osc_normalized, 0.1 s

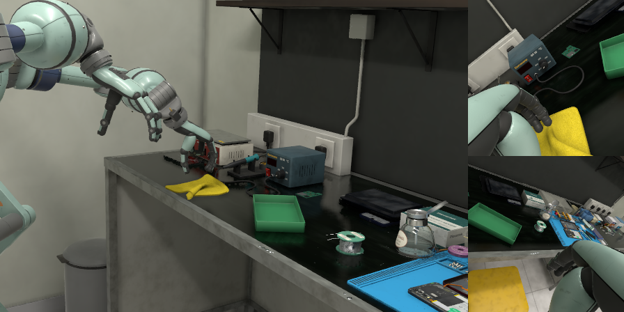R 482 15 227, 0 0 -100, 100 0 0, 96, tips 15 -12 123, 21 106 124, 4 106 125, -13 107 122. L 538 362 69, 0 0 -100, -73 -68 0, 51, tips 15 -14 124, 24 -80 125, 6 -80 125, -10 -40 66. Camera 911 -1066 460, -18 95 -23, 98 20 4

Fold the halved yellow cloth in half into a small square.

[0.000, 0.000, 0.000, 0.000, 0.000, 0.000, -1.00, 0.000, 0.000, 0.000, 0.000, 0.000, 0.000, 0.000, 0.000, 0.000, 0.000, 0.000, 0.000, 0.000, -0.007, -0.009, 0.000, 0.000, -0.094, -0.21, 0.000, 0.000, 0.000, 0.000, 0.000, 0.000, 0.000, 0.000, 0.000, 0.000, 0.000, 0.000]
